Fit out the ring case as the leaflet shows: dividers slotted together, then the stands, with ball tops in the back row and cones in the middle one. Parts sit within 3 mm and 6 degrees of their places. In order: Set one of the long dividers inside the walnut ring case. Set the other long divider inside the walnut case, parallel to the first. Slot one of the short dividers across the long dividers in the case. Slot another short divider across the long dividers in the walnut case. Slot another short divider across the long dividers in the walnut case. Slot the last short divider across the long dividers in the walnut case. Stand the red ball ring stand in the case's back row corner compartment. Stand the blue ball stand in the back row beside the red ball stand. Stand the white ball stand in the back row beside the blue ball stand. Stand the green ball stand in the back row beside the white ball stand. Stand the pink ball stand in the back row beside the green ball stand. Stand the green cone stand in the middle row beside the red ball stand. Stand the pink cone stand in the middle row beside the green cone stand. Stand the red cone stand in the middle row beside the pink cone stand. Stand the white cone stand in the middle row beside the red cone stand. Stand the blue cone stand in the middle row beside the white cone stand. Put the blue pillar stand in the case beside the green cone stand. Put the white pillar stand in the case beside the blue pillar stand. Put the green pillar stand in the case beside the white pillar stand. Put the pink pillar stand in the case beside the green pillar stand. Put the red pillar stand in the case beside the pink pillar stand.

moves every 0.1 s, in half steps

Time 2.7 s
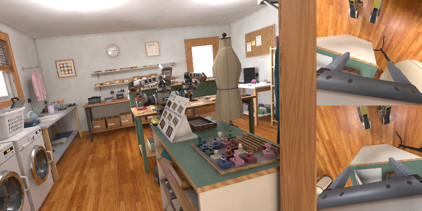C510 R507565671500600500594500534110e438523687 L570568692500600500594500534110e615525747

hold
R500496500 L500496500
R500488500e500488500 L500488500e500488500
R500476500e500476500 L500478500e500476500
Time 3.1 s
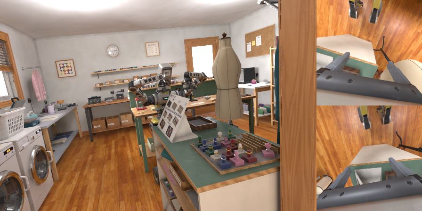C510 R507562671500600500594500534110e438522687 L570566692500600500594500534110e615524747

R500468500e500466500 L500468500e500466500
R500458500e500460500 L500458500e500460500
R500450500e502456500 L500448500e498456500
R500452502e502456500 L500450500e498456500
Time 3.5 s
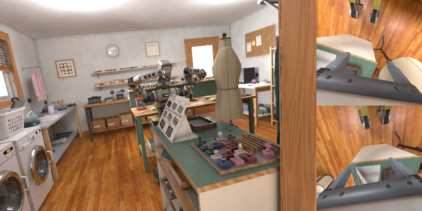C510 R507552671500600500594500534110e438514687 L570556692500600500594500534110e615515747

R500454500e500458500 L500454500e500458500
R500458500e500458500 L500458500e500458500
R500460500e500458500 L500460500e500458500
R500460500e500458500 L500460500e500458500
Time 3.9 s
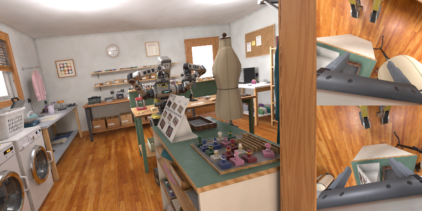C510 R507543671500600500594500534110e438504687 L570546692500600500594500534110e614506747

R500458500e500458500 L500460500e500458500
R500458500e500458500 L500460500e500458500
R500460500e500458500 L500458500e500458500
R500460500e500460500 L500460500e500460500
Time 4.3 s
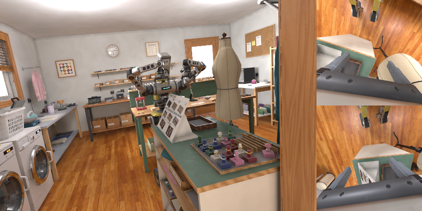C510 R507534671500600500594500534110e438495687 L570537692500600500594500534110e614496747

R500462500e500462500 L500462500e500462500
R500462500e500462500 L500464500e500462500
R500462500e500462500 L500462500e500462500
R500462500e500462500 L500460500e500462500
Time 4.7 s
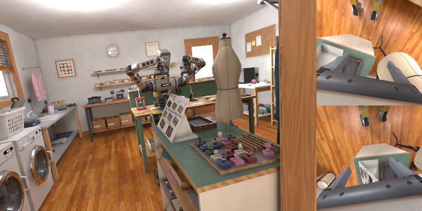C510 R507525671500600500594500534110e438486687 L570529692500600500594500534110e614487747

R500462500e500462500 L500460500e500462500
R500464500e500462500 L500464500e500462500
R500472500e498464498 L500472500e502464500
R500482500e498474498 L500484500e502474498
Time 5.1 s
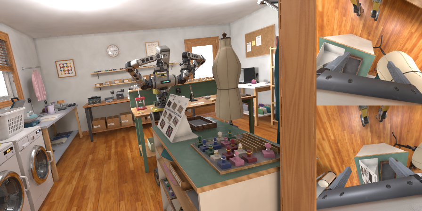C510 R507518671500600500594500534110e438478687 L570521692500600500594500534110e615479747

Re498488498 L500494500
hold
hold
hold
hold
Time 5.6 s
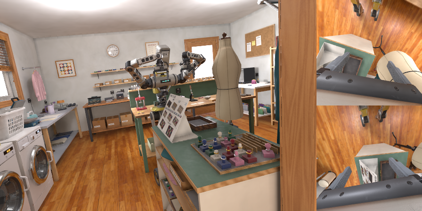C510 R507518671500600500594500534110e437476687 L570521692500600500594500534110e615478747

B500500498
B500500491
B500500482
B500500472
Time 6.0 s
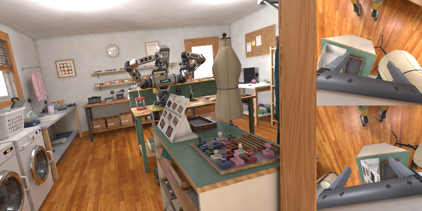C510 R503517671500600500595500530110e435476689 L567521689500600500595500530110e614478744

R498500500 L498500500 B500500464
B500500456
R498500500 L498500500 B500500449
B500500442
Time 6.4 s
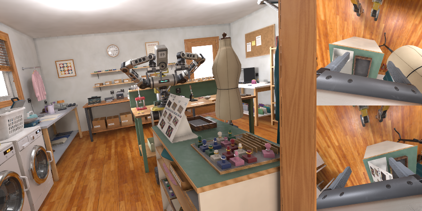C510 R488518673500600500599500516110e425476699 L554521682500600500599500516110e609478730

B500500436
B500500431
B500500428
L498500500 B500500424
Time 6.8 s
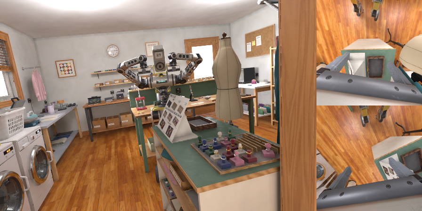C510 R467518679500600500600500494110e411476718 L533521674500600500600500495110e598478709

B500500422
B500500421
B501500421
B501500422
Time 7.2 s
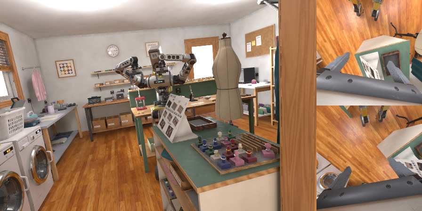C510 R446518692500600500595500470110e401476743 L508521670500600500595500470110e580478689

B500500424
B500500427
B500500431
B500500436
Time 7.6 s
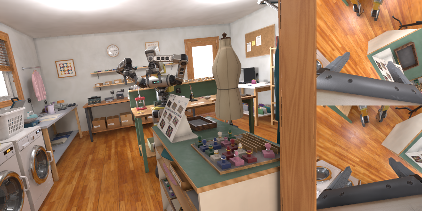C510 R430518708500600500587500450110e397476768 L486521673500600500587500450110e559477675

B500500442
B500500449
B500500456
L502498498 B500500464
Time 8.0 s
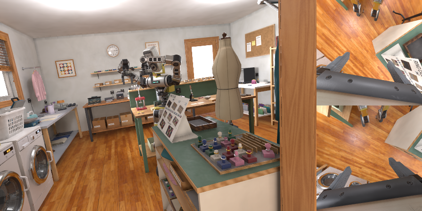C510 R421518720500600500578500437110e398476786 L471521677500600500578500437110e543477667

B500500472
B500500481
B500500490
R500500498 L502500498 B502500496
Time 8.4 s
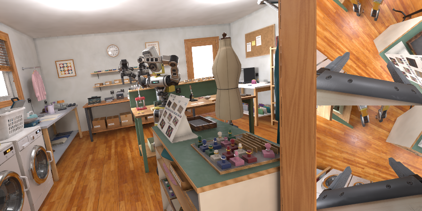C510 R418518725500600500575500433110e399476793 L467521679500600500575500433110e537477665

B509500496
B519500490
B529500484
B538499479
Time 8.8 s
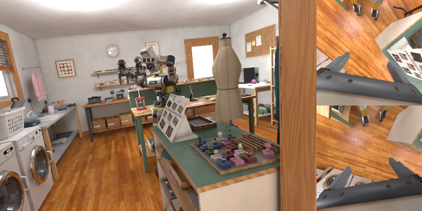C510 R410517721500600500572500431110e395476790 L457521673500600500572500431110e529478659

L496502499 B546499475
B553499471
B559498468
B563498466
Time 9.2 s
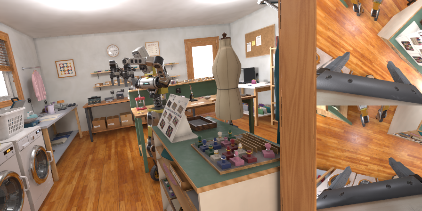C510 R389517712500600500565500424110e381476783 L431521661500600500566500424110e503478641

B565498465
B566498464
B566497464
B564497464
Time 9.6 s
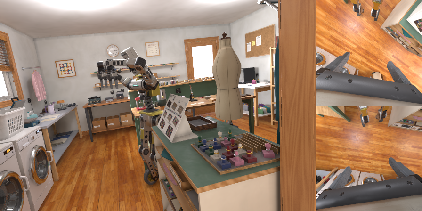C510 R362518705500600500557500418110e362476777 L398521649500600500557500418110e467478622

R500500502 B561498466
B556499469
B550499473
B543499476
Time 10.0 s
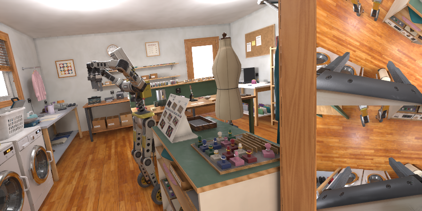C510 R340518701500600500549500413110e346476773 L370521643500600500549500413110e435478608

B535499481
B526500486
L504498501 B517500491
R504498499 B507500496
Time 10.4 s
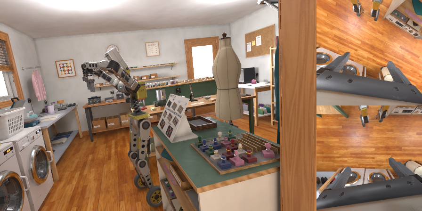C510 R330518700500600500545500411110e338476771 L358521640500600500545500411110e419478603

B503500502
B505500510
B511500517
B516500525
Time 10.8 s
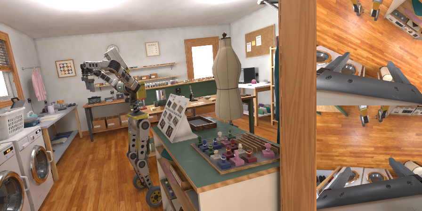C510 R328517695500600500549500413110e334476767 L359521637500600500549500413110e420478601

L499502496 B521501532
B525501538
B529501544
R498500498 B532501550
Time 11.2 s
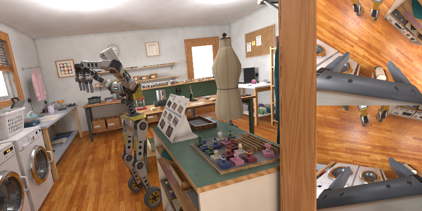C510 R321517677500600500559500419110e319476750 L359521622500600500559500419110e423478595

B536502556
B539502562
B541503566
R500502498 B544503570
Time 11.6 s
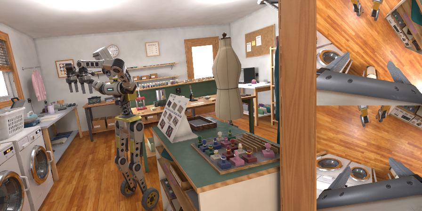C510 R315517646500600500574500433110e299476719 L362521600500600500574500433110e431478587

L502500500 B547503574
B548503577
R500500498 B549504579
B551504580
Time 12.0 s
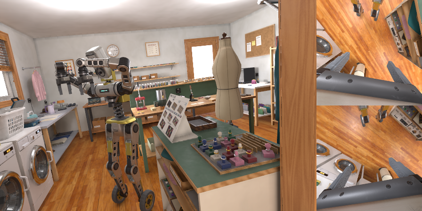C510 R316518608500600500588500452110e283476676 L373521575500600500588500452110e443478579

B552504581
B551504582
B551504581
B551504580
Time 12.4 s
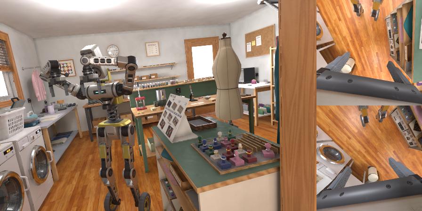C510 R326518570500600500597500476110e278476627 L390521552500600500597500476110e457478573

L502500500 B550503578
B548503576
B546503573
B543503570
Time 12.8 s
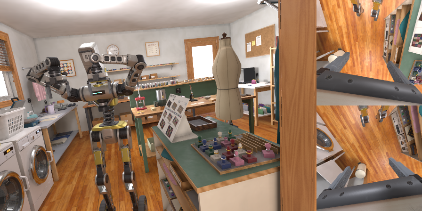C510 R344518537500600500600500499110e284476581 L411521535500600500600500499110e471478571

B541503566
B538502561
B535502555
B531502549
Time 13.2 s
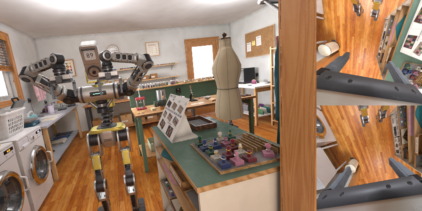C510 R364518516500600500598500517110e297476547 L430521526500600500598500517110e483478572

B527501543
L500500500 B523500537
B519500531
R498500502 B515500523
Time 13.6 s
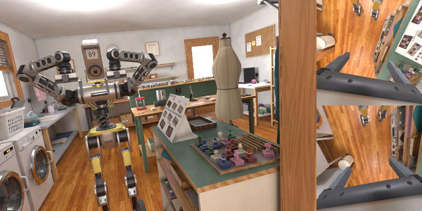C510 R377518505500600500596500528110e308476527 L441521522500600500596500528110e489478574

L498500502 B510500516
R498498502 B506500509
hold
hold
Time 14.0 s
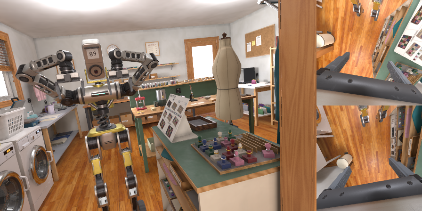C510 R380517503500600500595500530110e311476521 L443521521500600500595500530110e491478574

hold
hold
L500500498
hold
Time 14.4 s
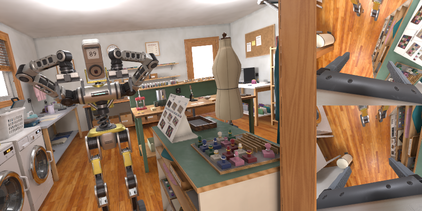C510 R380517503500600500595500530110e311476522 L443521521500600500595500530110e491478574

hold
hold
B502500500
B507500501
B515500503
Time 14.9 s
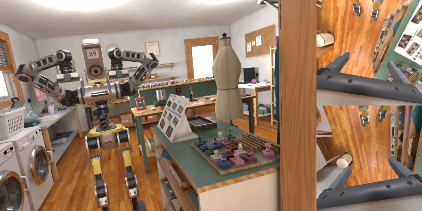C510 R380517501500600500595500530110e312476520 L444521520500600500595500530110e491478573

B524500504
B533500505
B540500507
B547500508
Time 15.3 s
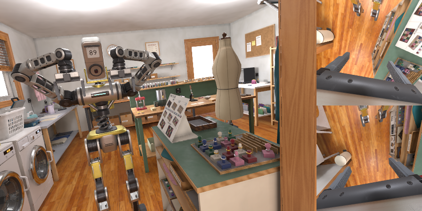C510 R387517486500600500595500532110e317476506 L450521506500600500595500532110e496478562

B553501509
B557501509
B561501510
B565500511
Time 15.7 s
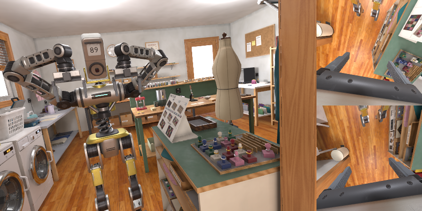C510 R399517461500600500594500535110e328476480 L462521483500600500594500535110e505478541

B567500511
B568501511
B568501511
B567501511
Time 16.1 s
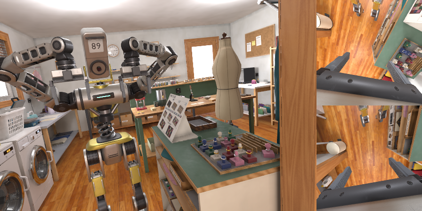C510 R414517433500600500592500538110e342476449 L475521456500600500592500538110e517478516

B565501511
B561501511
B557500510
B552500508
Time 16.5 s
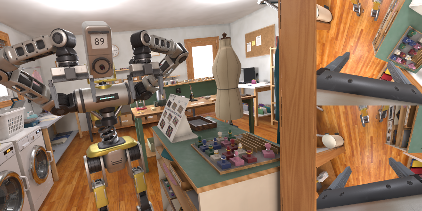C510 R428517408500600500591500541110e356476422 L489521434500600500591500541110e528478494

B546500507
B539500507
B531500506
B523500504
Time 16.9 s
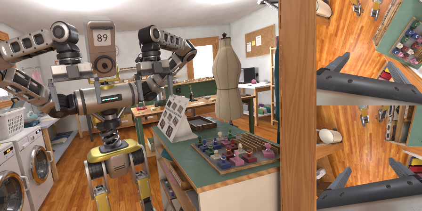C510 R436518393500600500590500543110e365476404 L497521420500600500590500543110e536478480

B515500502
B507500501
hold
hold
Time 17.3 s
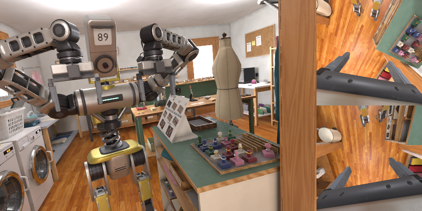C510 R438517391500600500590500543110e367476400 L498521418500600500590500543110e538478477

hold
hold
hold
hold
